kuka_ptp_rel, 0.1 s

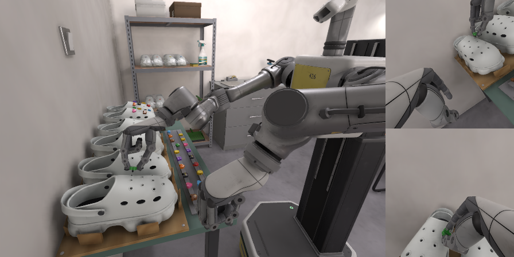R joints 73 2 -59 70 22 -56 81, 734 287 139, 17 47 -86, 94 17 29, 6, tips 16 35 134, 17 66 136, 7 49 68, -12 47 60. L joints 58 103 -64 116 -111 51 -125, 527 450 108, 1 1 -100, -97 -23 -1, 15, tips 15 -29 135, 17 -72 135, 7 -47 81, -11 -44 71. Torso joints 613. Camera 586 732 430, -3 -92 -39, -100 3 -1

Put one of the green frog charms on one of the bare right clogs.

R: PTP_REL {A1 -0.18, A2 -0.30, A3 -0.20, A4 -0.59, A5 -0.59, A6 0.51, A7 0.10}
R: GRIP(0.0)
L: GRIP(15.2)
